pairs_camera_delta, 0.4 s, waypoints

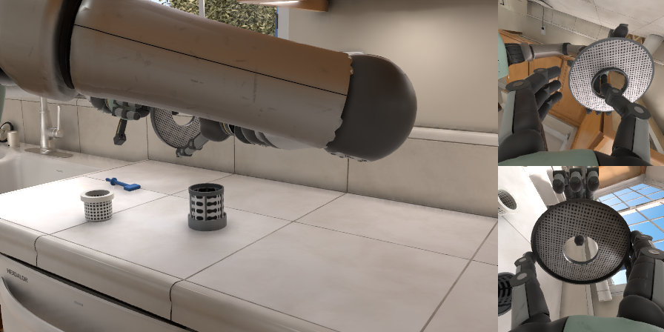R -121 -107 1006, -63 -16 76, 15 -99 -9, 126, tips 0 -81 142, 23 78 144, 0 81 143, -23 78 144. L -185 -115 1005, 61 19 -77, 77 9 63, 62, tips 0 40 145, 23 -38 147, 0 -39 146, -23 -38 147. Base. Camera 357, 0 -97 -22

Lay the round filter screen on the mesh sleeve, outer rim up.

R: position x=+18 y=+28 z=-7 rotation rx=-6.5 ry=-0.4 rz=-21.2 thumb thumb_x=+0 thumb_y=+19 thumb_z=+7 index index_x=+0 index_y=-6 index_z=+2 middle middle_x=+0 middle_y=-14 middle_z=+6 ring ring_x=+0 ring_y=-7 ring_z=+3 | L: position x=-49 y=+19 z=+42 rotation rx=+10.6 ry=-5.6 rz=+15.7 grip=+13 thumb thumb_x=+0 thumb_y=+9 thumb_z=+0 index index_x=+0 index_y=-9 index_z=+0 middle middle_x=+0 middle_y=-8 middle_z=+0 ring ring_x=+0 ring_y=-9 ring_z=+0 | base forward=+0 left=+0 turn_left=+0.0
